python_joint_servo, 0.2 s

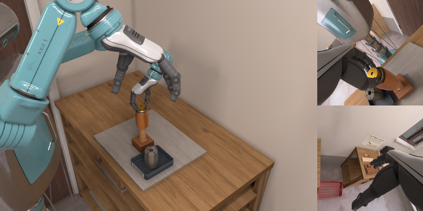R joints 124 15 -52 47 60 -112 24, 533 -196 673, 0 0 -100, 100 0 0, 96, tips 15 -12 123, 21 106 124, 4 106 125. L joints 101 53 -111 75 131 -97 -122, 418 340 247, 1 -1 -100, 77 64 0, 24, tips 15 -27 124, 24 -66 126, 6 -66 125. Torso joints 426. Base. Camera 626 -704 1005, -10 81 -58, 99 12 -1
right.servo_j([2.170, 0.264, -0.906, 0.828, 1.040, -1.955, 0.427])
right.gripper.move(0.096)
right.move_thumb(0.015, -0.012, 0.123)
right.move_index(0.021, 0.106, 0.124)
right.move_middle(0.004, 0.106, 0.125)
left.servo_j([1.768, 0.928, -1.929, 1.314, 2.280, -1.691, -2.125])
left.gripper.move(0.024)
left.move_thumb(0.015, -0.027, 0.124)
left.move_index(0.024, -0.066, 0.126)
left.move_middle(0.006, -0.066, 0.125)
torso.move(0.426)
base.move(0.000, 0.000, 0.000)

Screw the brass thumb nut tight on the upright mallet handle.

right.servo_j([2.168, 0.265, -0.906, 0.833, 1.040, -1.956, 0.430])
left.servo_j([1.785, 0.859, -1.973, 1.284, 2.244, -1.767, -2.275])
left.gripper.move(0.011)
left.move_thumb(0.015, -0.026, 0.124)
left.move_index(0.024, -0.067, 0.125)
left.move_middle(0.006, -0.067, 0.125)
